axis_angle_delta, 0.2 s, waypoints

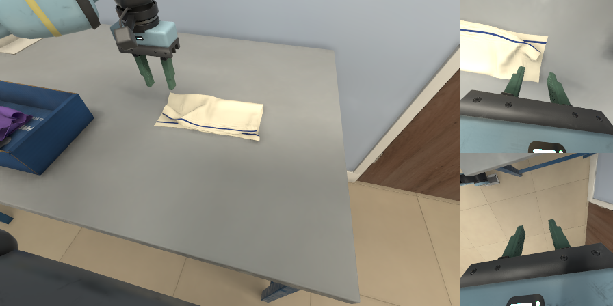R 466 -289 152, 1 0 -100, 100 0 1, 46. L 608 276 86, 1 -1 -100, 0 100 -1, 44. Base. Head 14 52. Camera 233 18 366, 60 15 -79, 24 -97 0

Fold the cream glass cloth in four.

right position: 0.0 0.0 0.0
left position: -0.2 -0.1 -0.8; rotation: -0.08 -1.00 0.00 3.2; gripper: 3.2
base: 0.0 0.0 0.0
